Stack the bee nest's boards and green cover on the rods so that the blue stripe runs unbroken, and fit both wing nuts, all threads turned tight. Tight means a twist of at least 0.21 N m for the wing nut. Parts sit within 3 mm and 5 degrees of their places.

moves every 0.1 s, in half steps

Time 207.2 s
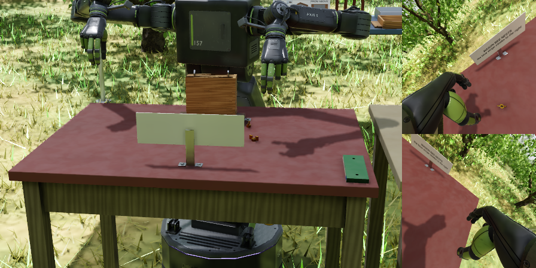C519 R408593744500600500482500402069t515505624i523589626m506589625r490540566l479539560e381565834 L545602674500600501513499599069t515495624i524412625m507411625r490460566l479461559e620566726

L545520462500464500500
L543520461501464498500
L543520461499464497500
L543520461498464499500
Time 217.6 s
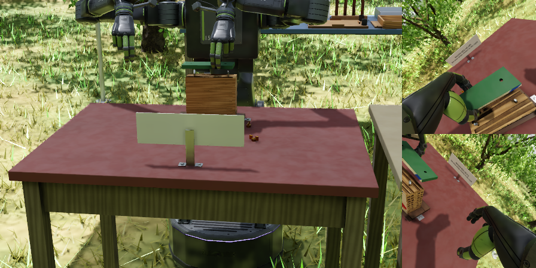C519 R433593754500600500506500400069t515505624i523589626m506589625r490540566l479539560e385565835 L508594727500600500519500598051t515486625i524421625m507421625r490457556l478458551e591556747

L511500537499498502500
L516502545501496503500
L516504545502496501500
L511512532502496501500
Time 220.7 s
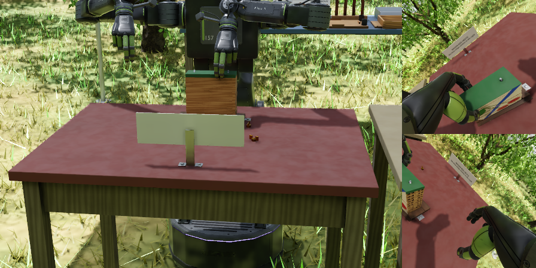C519 R433593754500600500506500400069t515505624i523589626m506589625r490540566l479539560e385565835 L511605738498600501516499599055t515489625i524419625m507419625r490457556l478458551e592562746

Lt500509500i500490500m500490500r500500503l500502504
L502498501t500507500i500493500m500493500r500501504l500501503
Lt500503500i500497500m500497500r500502507l501502506
Ll501500503
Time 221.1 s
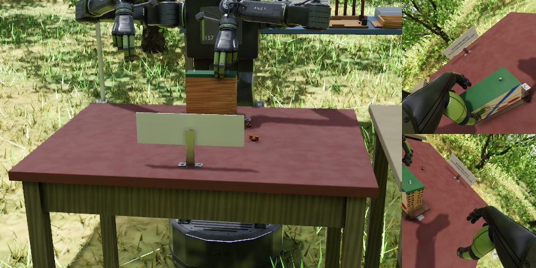C519 R433593754500600500506500400069t515505624i523589626m506589625r490540566l479539560e385565835 L511605738498600501516499599070t515496625i524411625m507411625r490458560l478460555e592562746

Lr499500503l500500503
L502494501r500500502l500500502
L502480501r500500502
L504462502
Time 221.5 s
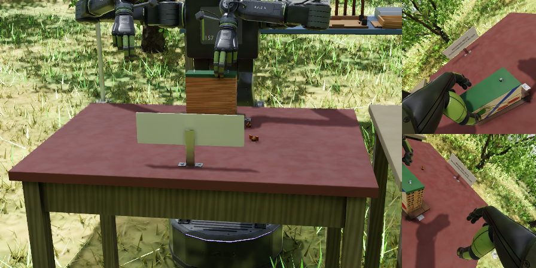C519 R433593754500600500506500400069t515505624i523589626m506589625r490540566l479539560e385565835 L511603738498600501516499599069t515495625i524411625m507411625r490459565l478460558e592561746

L508440497500502500500r500501501l501500501e510464507
L519432489500506500500r500501501
L538464467499516502500
L553508446499522502500
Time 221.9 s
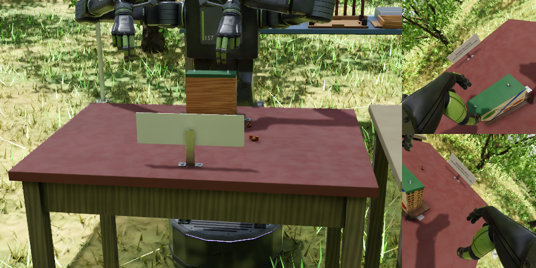C519 R432593754500600500506500400069t515505624i523589626m506589625r490540566l479539560e385565835 L515592734498600501522499598069t515495625i524411625m507411625r490460566l479461559e598556749

L556530427500522500500
L545532417498520499500
L533528414497516501500e535526515
L529524414497514501500e520516510
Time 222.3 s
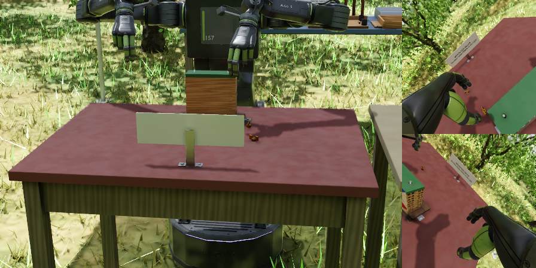C519 R433593754500600500506500400069t515505624i523589626m506589625r490540566l479539560e385565835 L525599716499600501536499593069t515495625i524411625m507411625r490460566l479460559e610564753

L525520417497514501500
L523518425497512501500
L517514442497508501500
L511508463497504501500
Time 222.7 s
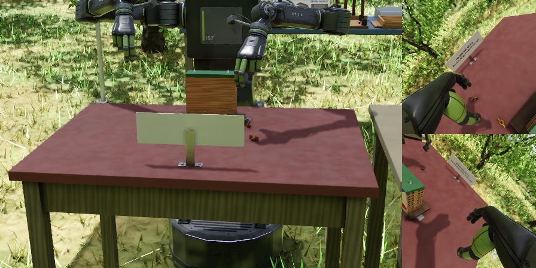C519 R433593754500600500506500400069t515505624i523589626m506589625r490540566l479539560e385565835 L529604700500600501544500590069t515495625i524411625m507411625r490460566l479460559e611567753

L506502483
L502498496
L499498502500500500500
L501498503
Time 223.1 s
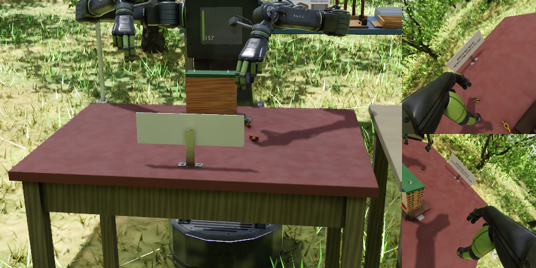C519 R433593754500600500506500400069t515505624i523589626m506589625r490540566l479539560e385565835 L530604697499600500545500589069t515495625i524411625m507411625r490460566l479460559e610568753

hold
R499498502 L502500501t500495500i500506500m499506500
R486498502500504500500 L503510495500504500500t500489500i500512500m499512500
R467496504500510500500 L505524485500506500500i500512500m500512500
